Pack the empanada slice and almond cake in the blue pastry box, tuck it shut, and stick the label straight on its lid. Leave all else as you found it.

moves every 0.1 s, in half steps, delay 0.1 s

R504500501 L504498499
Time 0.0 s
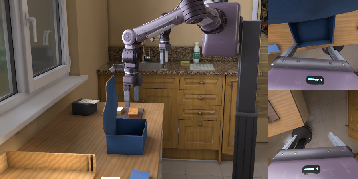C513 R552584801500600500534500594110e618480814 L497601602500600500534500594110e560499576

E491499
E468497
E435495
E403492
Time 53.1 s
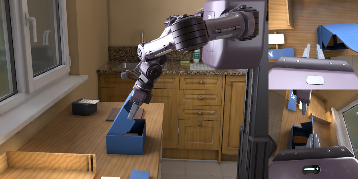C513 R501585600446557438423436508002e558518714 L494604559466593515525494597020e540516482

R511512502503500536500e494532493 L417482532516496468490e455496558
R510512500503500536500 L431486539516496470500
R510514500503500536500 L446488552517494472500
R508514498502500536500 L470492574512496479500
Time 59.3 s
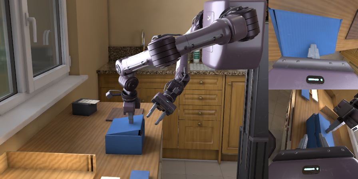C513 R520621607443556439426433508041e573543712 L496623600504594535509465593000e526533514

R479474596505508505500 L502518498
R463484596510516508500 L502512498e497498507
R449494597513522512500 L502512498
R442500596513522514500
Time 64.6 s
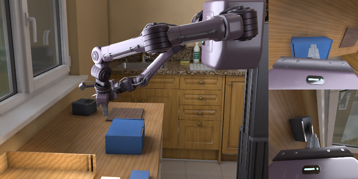C513 R445617720410531529470405510000e562543708 L468612595503594534509466593000e521523525

R547448453500498502500
R549464431502496502500
R547482411502494500500
R541494402500494500500 L504498497
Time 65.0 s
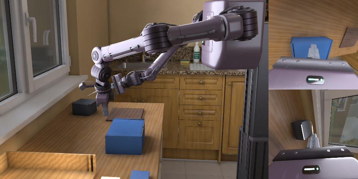C513 R455608708409531528470405509000e570534715 L468612596503594534509466593000e521523526

R540502400500494500500
R540504400500494500500
R541502402500494502500e483526485
R540502400500494502500
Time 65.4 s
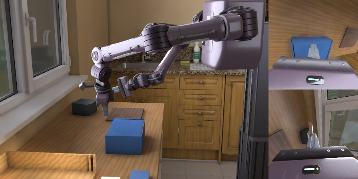C513 R464608686408532524469405507000e570537714 L468612595503594534509466593000e521523526

R538500400500496502500
R541502402500496500500
R540502400500494500500
R540502400500494502500
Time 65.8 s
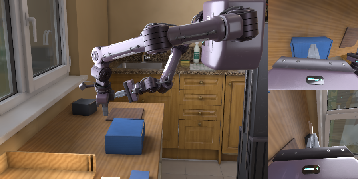C513 R472609664407532520469405506000e566545709 L468612595503594534509466593000e521523526

R541502402500494502500e476554452
R540500400500494500500e485558446
R538502400500496500500e508572441
R540502400500496502500e529580435
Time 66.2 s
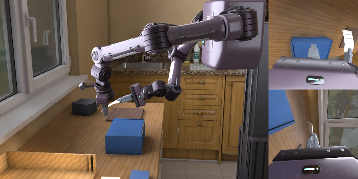C513 R480609642406532515469405505000e563557699 L468612595503594534509466593000e521523526

R543502401500494502500e543578430
R541502402500494500500e550570426
R539502404500494500500e555564421
R537500413e553552423
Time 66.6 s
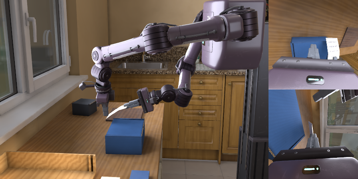C513 R489610620406532512469405504000e571574684 L468612595503594534509466593000e521523526

R531500424500496502500e549538431
R523500444e540524449
R517500464500498500500e531516465
R511500475500498500500e523510475
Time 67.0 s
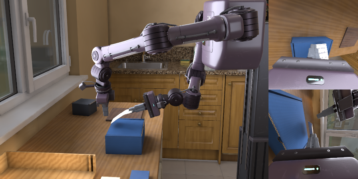C513 R494611606405531510469405503000e583583669 L468612595503594534509466593000e521523526

R509498484e517506482
R506500491
hold
hold
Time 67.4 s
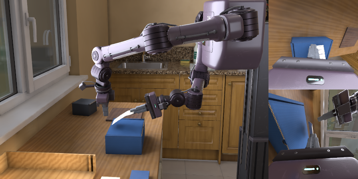C513 R496611603405531509469405503000e587585665 L468612595503594534509466593000e521523526

R502498500
hold
hold
R502498502
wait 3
R508514498e515502495 L512506508
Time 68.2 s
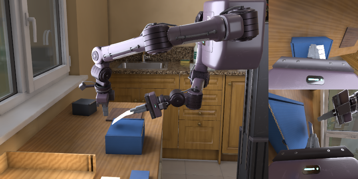C513 R495611603405531509469405503000e587585665 L468612595503594534509466593000e521523526

R512532499e531504490 L524516517
R514536499e536504486 L539528531
R514530499e532502485 L545536538
R514528499e520500490 L540536533
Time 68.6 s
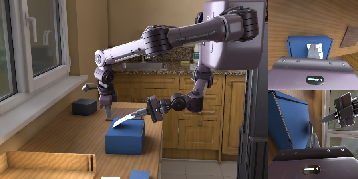C513 R497616603405531509469405503000e592585663 L472616599503594534509466593000e522526526

R512528498 L529534521
R510528498 L518534508
R510524498 L511532502
R508512498 L506524499
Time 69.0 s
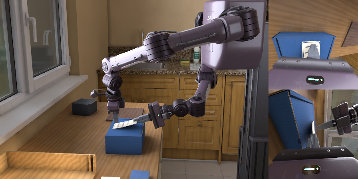C513 R499623603405531509469405503000e596585661 L479624604503594534509466593000e523531528

R506504499500500500514 L504516499
R504498499
R502496500
L502502498
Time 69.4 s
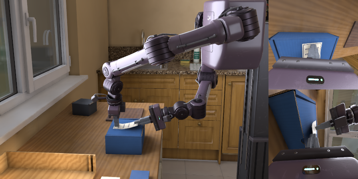C513 R500625602405531509469405503000e596585660 L479628604503594534509466593000e523533529

R504496499
hold
R506498499
R516498499e518500498
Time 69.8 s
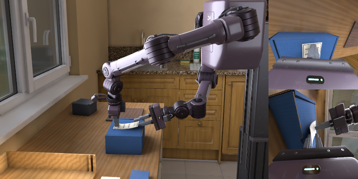C513 R500624602405531509469405503014e596585661 L479628604503594534509465593000e523533529

R532498497e536498495
R546498496e538496496
R548498496e540494496
R544508497e541492491
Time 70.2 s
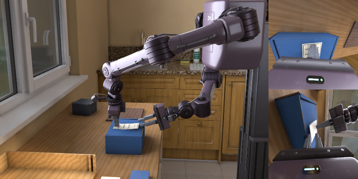C513 R507624602405531509469405503014e603585660 L479628604503594534509465593000e523533529

R536520497e531494490
R520532498
R502538500
R488528501
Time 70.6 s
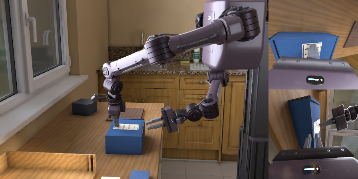C513 R514628601405531509469405503014e609584658 L479628604503594535509465593000e523533529

R484514501
hold
R500500500
hold
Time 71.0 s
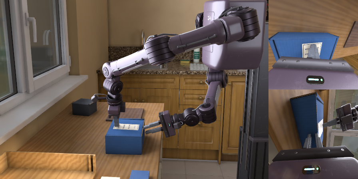C513 R511633601405531509469405503014e607584656 L479628604503594535509465593000e523533529

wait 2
L502502500
L508504498
L518504498
L532504497
L542506495
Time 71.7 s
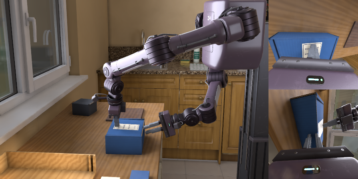C513 R511633601405531509469405503014e607584656 L480627604502594535509465593000e523533528

L542504495
L542504495
L540504498
L540504498
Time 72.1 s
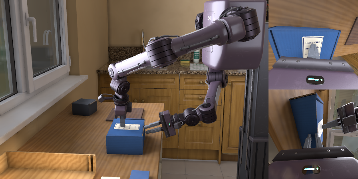C513 R512632601405531509469405503014e607584657 L487628603502594534509466593000e524534522

L538504496
L540504496
L538504498
L540504498
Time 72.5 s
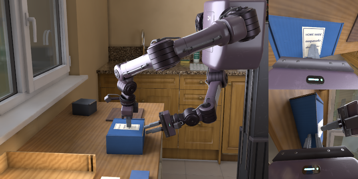C513 R511632601405531509469405503014e607584656 L494628603502594534509466593000e526536518

L538504496
L534504497
L526504499
hold
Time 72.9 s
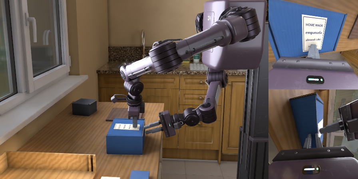C513 R511632601405531509469405503014e607584656 L501628602502594535509465593000e527537514

hold
hold
R514496507 L506484499
R526494517500500500506 L505466495500500498510
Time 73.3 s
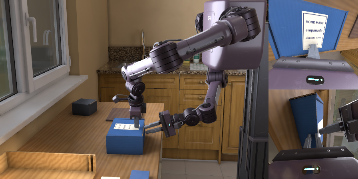C513 R511632601405531509469405503014e607584656 L502628602502594534509466593000e527537514

R527488533 L497450486500500500506
R522482548500500500516 L496444470500500500518
R518478566 L488444451e505462456
R514472579500500500516 L482448432500500500533
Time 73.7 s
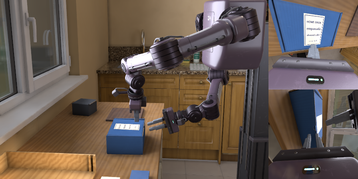C513 R516630608405531509469405503023e611582664 L502619598503594534509466593000e527533509

R512470585 L479450421
R512470585500500502508 L481452418500500500540
R512472577 L484456424500500500540
R512476565 L486460433500500498540
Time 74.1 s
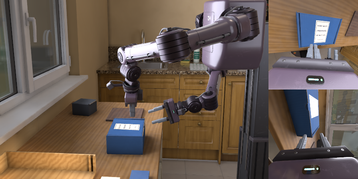C513 R519624627405531509469405503047e614574682 L497608582503594534509466593010e531525496

R507482545 L490472451
R504490528 L493484469
R503494514 L497492486
R503498504500500500503
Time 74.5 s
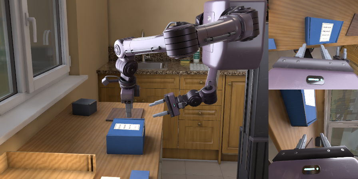C513 R521620638405531509469405503047e614567692 L495601571503594534509465593050e535522489

hold
hold
hold
hold
hold
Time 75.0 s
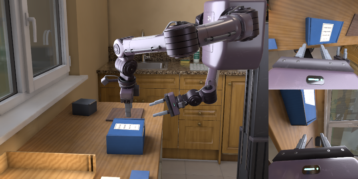C513 R521620638405531509469405503047e614566692 L494601570503594534509466594050e535522489

hold
hold
hold
hold
